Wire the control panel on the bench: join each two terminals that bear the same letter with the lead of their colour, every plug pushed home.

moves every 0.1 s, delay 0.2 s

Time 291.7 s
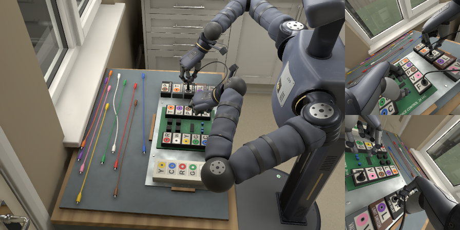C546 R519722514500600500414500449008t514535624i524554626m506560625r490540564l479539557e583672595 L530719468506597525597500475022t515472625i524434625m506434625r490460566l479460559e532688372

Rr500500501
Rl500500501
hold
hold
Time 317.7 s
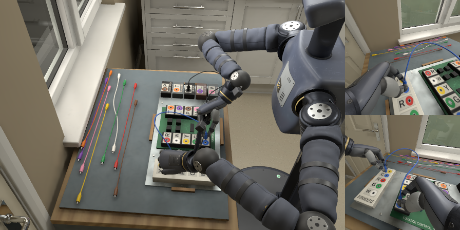C546 R531723441496584447400500507000t515538624i515559627m506545562r490543556l478541551e538694542 L501723412504585553600500492000t515462624i515440627m507455563r490457556l478458551e580677327

hold
hold
hold
hold
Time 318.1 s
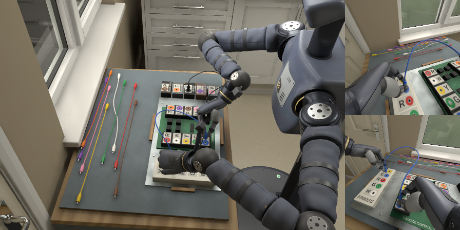C546 R531723441496584447400500507000t515538624i515559627m506545562r490543556l478541551e538694542 L501723412504585553600500493000t515462624i515440627m507455563r490457556l478458551e580677327

hold
R501502501500500502500 L501502500500500501500
R502505501500500503500 L502505500500500502500
R502507500501500503500 L502507500500500502500
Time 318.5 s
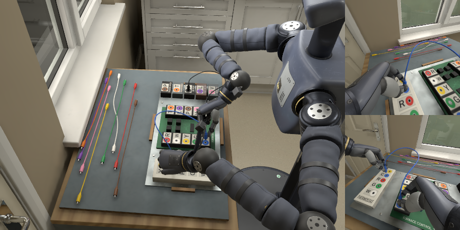C546 R531723441496584447400500507000t515538624i515559627m506545562r490543556l478541551e538694542 L501723412504585553600500493000t515462624i515440627m507455563r490457556l478458551e580677327

R501506500501500503500 L502508501500500502500
R500506500 L501507501
R500506500 L500506500
R500505500 L500505500
